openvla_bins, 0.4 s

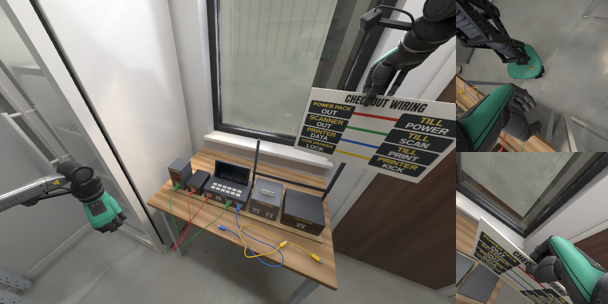R 386 -143 423, 2 80 60, 42 -55 72, 0, tips 15 42 124, 20 54 125, 4 53 125, -12 53 121, -27 52 108. L -418 230 528, -32 44 84, -52 -82 24, 30, tips 15 -24 124, 21 -69 125, 4 -70 125, -12 -70 122, -28 -72 109. Base. Head 0 36. Camera 1528, 0 -81 -58

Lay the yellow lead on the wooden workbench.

128 128 128 128 128 128 0 128 128 128 128 128 128 128 128 128 128 128 128 128 128 128 128 128 128 128 128 128 81 128 128 128 128 128 128 128 128 128 128 128 128 128 128 128 148 149 156 128 128
